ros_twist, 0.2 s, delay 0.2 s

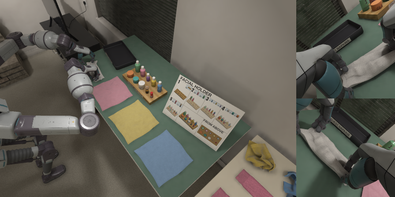R 722 14 20, 0 -1 -100, 99 11 0, 0, tips 24 55 153, 30 74 153, 5 63 154. L 768 199 44, -1 1 -100, -97 23 1, 48, tips 21 -24 153, 30 -92 155, 6 -92 155. Base. Camera 470 -1043 1054, 36 48 -80, 79 -61 -1

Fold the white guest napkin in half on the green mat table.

right_twist: {linear: {x: 0.000, y: 0.000, z: 0.000}, angular: {x: 0.00, y: 0.00, z: 0.00}}
right_gripper: {position: 0.000}
right_thumb: {thumb_x: 0.000, thumb_y: 0.000, thumb_z: 0.000}
right_index: {index_x: 0.000, index_y: 0.000, index_z: 0.000}
right_middle: {middle_x: 0.000, middle_y: 0.000, middle_z: 0.000}
left_twist: {linear: {x: -0.002, y: 0.000, z: -0.011}, angular: {x: 0.00, y: 0.00, z: 0.00}}
left_gripper: {position: 0.041}
left_thumb: {thumb_x: 0.001, thumb_y: -0.024, thumb_z: 0.000}
left_index: {index_x: 0.000, index_y: 0.023, index_z: 0.004}
left_middle: {middle_x: -0.004, middle_y: 0.021, middle_z: -0.001}
cmd_vel: {linear: {x: 0.000, y: 0.000}, angular: {z: 0.00}}
